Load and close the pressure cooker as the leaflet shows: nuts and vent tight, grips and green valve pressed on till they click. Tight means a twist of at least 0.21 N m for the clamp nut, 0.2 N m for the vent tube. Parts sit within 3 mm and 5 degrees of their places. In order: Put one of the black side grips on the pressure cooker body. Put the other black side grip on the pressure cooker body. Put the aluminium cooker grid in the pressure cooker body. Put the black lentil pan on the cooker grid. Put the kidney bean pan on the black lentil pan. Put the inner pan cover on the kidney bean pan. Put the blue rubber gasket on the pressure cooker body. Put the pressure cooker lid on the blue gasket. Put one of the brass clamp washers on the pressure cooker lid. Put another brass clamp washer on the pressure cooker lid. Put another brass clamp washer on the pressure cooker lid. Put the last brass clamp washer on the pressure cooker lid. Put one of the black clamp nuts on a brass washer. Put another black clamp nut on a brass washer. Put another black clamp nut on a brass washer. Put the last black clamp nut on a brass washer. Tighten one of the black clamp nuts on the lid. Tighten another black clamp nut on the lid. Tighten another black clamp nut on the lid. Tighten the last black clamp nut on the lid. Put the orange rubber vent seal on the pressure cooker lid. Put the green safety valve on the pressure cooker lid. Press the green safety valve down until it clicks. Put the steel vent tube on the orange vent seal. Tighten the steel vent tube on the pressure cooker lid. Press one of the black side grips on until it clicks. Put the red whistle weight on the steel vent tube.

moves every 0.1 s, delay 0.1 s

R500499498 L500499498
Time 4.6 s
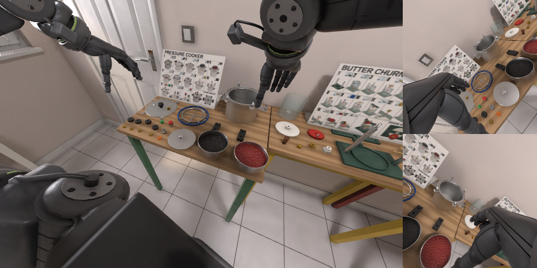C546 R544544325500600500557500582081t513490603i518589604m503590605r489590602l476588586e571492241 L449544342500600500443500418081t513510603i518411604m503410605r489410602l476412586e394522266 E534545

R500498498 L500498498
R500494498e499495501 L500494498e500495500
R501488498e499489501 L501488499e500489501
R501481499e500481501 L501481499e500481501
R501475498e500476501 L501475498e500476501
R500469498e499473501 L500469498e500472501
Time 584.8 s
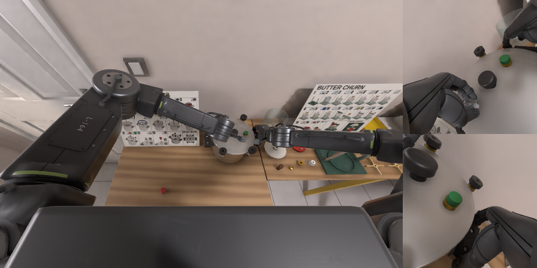C559 R572646332500600501499499600066t512500604i520578605m505578606r491536547l482535542e622560271 L528632329501600500477500403015t512473603i521448604m507444605r492464547l482465543e452559312 E500558

hold
hold
L498499499
hold
Lt498469484i498509497m498519491
hold
L499499499500500500500
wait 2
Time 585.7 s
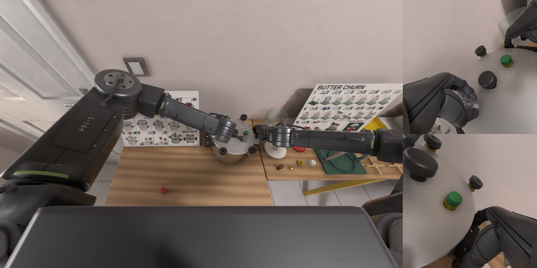C559 R572646332500600500499500600066t512500604i520578605m505578606r491536547l482535542e622560270 L529632329500600501479501402015t511473603i521448604m507444605r492464547l482465543e453559312 E500558

L498499499
Lt500470485
Lt499485495i499504499m499510497
Lt499500500i500499500m500501500
Lt499501500m500499500
Lt499501500i500499500m500498500
Lt499501500i500498500m500498500
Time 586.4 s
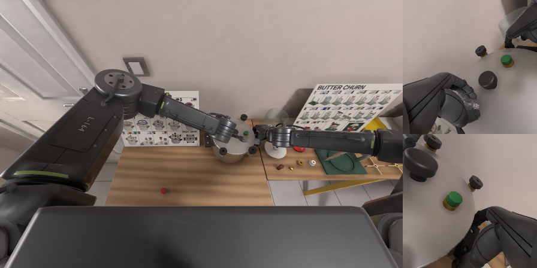C559 R572646331500600500499500600066t512500604i520578605m505578606r491536547l482535542e623560270 L529632329500600501479501402020t511476604i521446605m506441605r492464547l482465543e453559311 E500558

Lt499503500i500497500m500497500
Lt500509499i500492500m500493499r500500502l500500502
Lt501508500i499493501m499495500r500500503l500502504
Lt501505501i499496501m499499500r500503504l501503504
Lt501501501m499502500r500502505l501502504
Lr500500503l500500502
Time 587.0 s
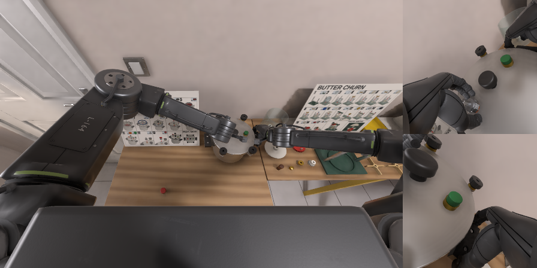C559 R572646332500600500499500600066t512500604i520578605m505578606r491536547l482535542e623560270 L529632329500600500479500402035t512484604i520438605m506436605r492465550l482467546e453559311 E500558

Lr500499503l500500502
Lr500500502
Lr500501502
Ll500500501
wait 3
L499500499
hold
hold
L499500499
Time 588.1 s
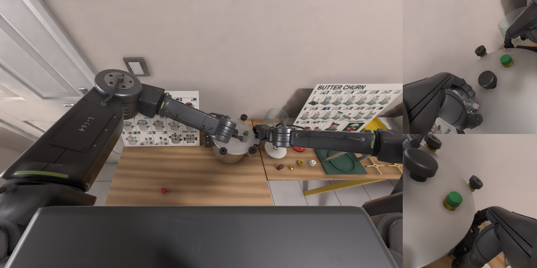C559 R572646332500600500499500600066t512500604i520578605m505578606r491536547l482535542e623560270 L529632329500600500479500402033t512484605i520438606m505437605r492466555l482467550e453559311 E500558

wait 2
Rt502526499i500488500m499488499 L498488500
R499497499t500508501i500496500m500496500 L496476500t501503500i500497500m500498500
R499489499t500499500i500501500m500501500 L493468499500501500500
R499480498t500499500i500501500m500501500 L490468497t500502500
R502471495t500499500i500502500m500502500 L483472492499502500500t500501500m500499500e482479501
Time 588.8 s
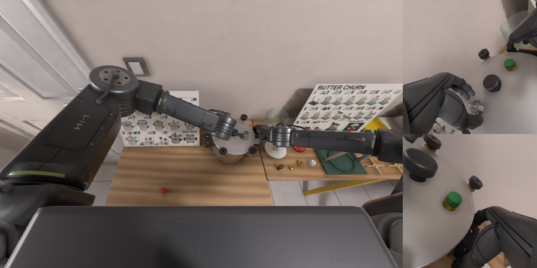C559 R572646331500600500499500600069t512498604i520579605m505579606r491536547l482535542e623559270 L528627329500600500479501402037t513485605i520436606m505436605r492466555l482467550e451556312 E500558

R505469490500499500500t500499500i500502500m500503500 L475479487499503500500i500499500m500499500
R509471482500494500500t500495500i500506500m500506500r500500501l500499501 L466489481500506500500
R512474475500488500500r500498505l500498504 L458500476500509500500
R512479470500482500500r500499504l500499503 L450513471500512501500
R511484467500479500500l501499505 L446523467499516501500e450499490
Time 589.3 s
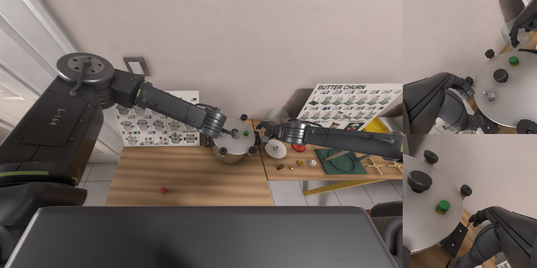C559 R575634327500600501494499600080t512493604i520586605m505585606r491535549l481534544e627555260 L518620325501600501473501404039t513486605i520435606m505435605r492466555l482467550e440550311 E500558

R508488467500478500500r500500502l501500503 L445532464499519501500e448503486
R506491468500477500500l500500502 L445536464499521500500e449506482
R505495469500477500500r500500502l500500501 L446540464499522500500e441519475
R504496470500477500500l500500501 L447540464499523500500e435530465
R503497469500477500500r500500502 L448540463499524500500e430538453
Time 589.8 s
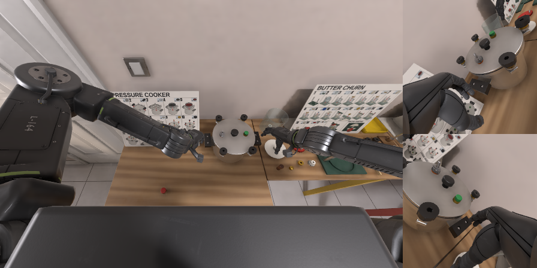C559 R579630315500600501465499594081t512492604i520586605m505586606r491534553l482534548e632554242 L497632312500600500450500414039t513486605i520435606m505435605r492466555l482467550e419553306 E500558

R502497468500477500500 L448539461499524500500e432538443
R502498466500477500500l501500501 L447536459500523500500e436532435
R502498465500477500500 L448533457500522500500e443523432
R502499464499479500500r500499501 L449528453500520500500e450516428
R502499466499482500500l500499500 L452524450500518500500e457508429
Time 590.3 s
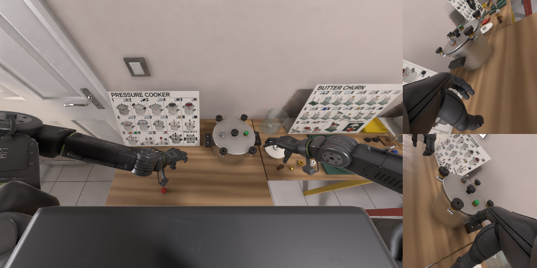C559 R580629302500600501437499578081t512492604i520586605m505586606r491534555l482533550e632554228 L477647297500600500425500434039t513486605i520435606m505435605r492466555l482467550e393566284 E500558

R501499475499488500500 L458519448500514500500e466502435
L465516451500510500500e475499444
L475515461499506500500e485500460
L484515472
L492511485
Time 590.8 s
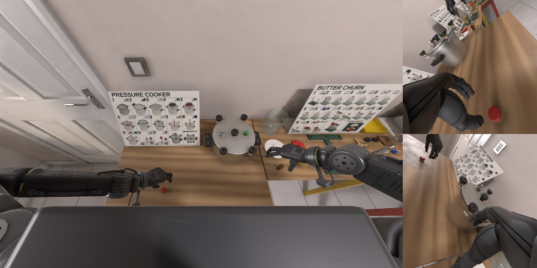C559 R581629294500600501426499567081t512492604i520586605m505586606r491533556l482533550e632554221 L461655279500600500414500450039t513486605i520435606m505435605r492466555l482467550e380569260 E500558

hold
L499502497500500500500
R500500499
hold
hold
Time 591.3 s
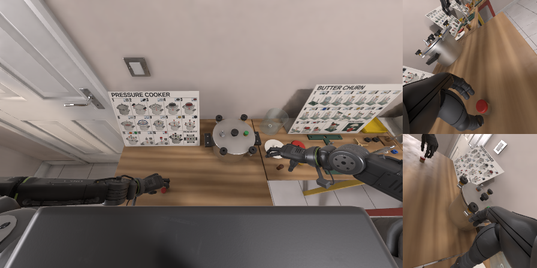C559 R581629294500600500425500567081t512492604i520586605m505586606r491533556l482532550e631554221 L459658275500600500413500451039t513486605i520435606m505435605r492466555l482467550e379569257 E500558

hold
hold
R501500499 L501500500
hold
hold
R500500499
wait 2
Re499507497 L501507498
L503515497
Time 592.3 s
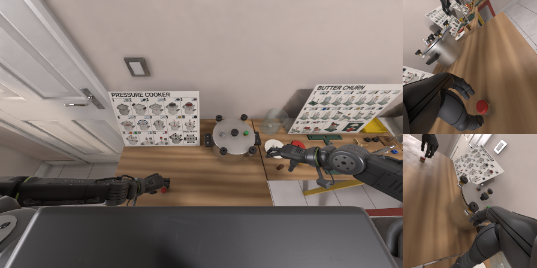C559 R581629294500600500425500567081t512492604i520586605m505586606r491533556l482532550e631554221 L459658275500600499413500450039t513486605i520435606m505435605r492466555l482467550e379570257 E500558

L503522496
L502523497
L501519498
L500514499
L500508499501499500500
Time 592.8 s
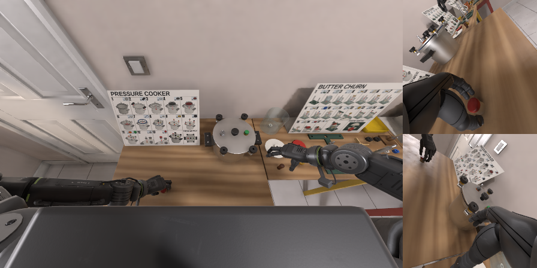C559 R581628294500600500425500567081t512492604i520586605m505586606r491533556l482532550e631554220 L460664275500600499413500451039t513486605i520435606m505435605r492466555l482467550e381574258 E500558

hold
hold
Lt500497500i500503500m500503500
Lt500491500i500509500m500508500
Lt500488500i500513500m500512500
